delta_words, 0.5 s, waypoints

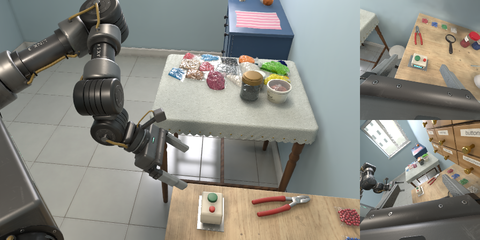R 213 346 96, 17 28 94, 91 32 -26, 110. L 6 563 477, 78 62 -4, -5 0 -100, 110. Camera 754, 0 65 76, 100 0 0

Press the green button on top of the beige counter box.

done
